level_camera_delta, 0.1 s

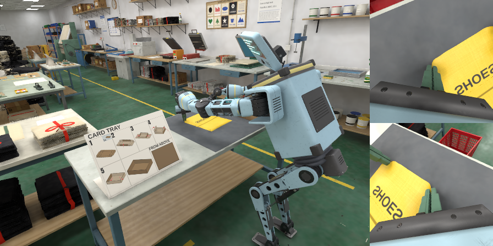R 110 656 1749, -65 76 -8, -3 8 100, 3. L -34 657 1606, 7 96 27, 100 -8 3, 2. Base. Camera 1474, -2 40 92, 100 5 0

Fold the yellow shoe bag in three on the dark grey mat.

R499504496499500499497 L502505500499500500498 B500500500
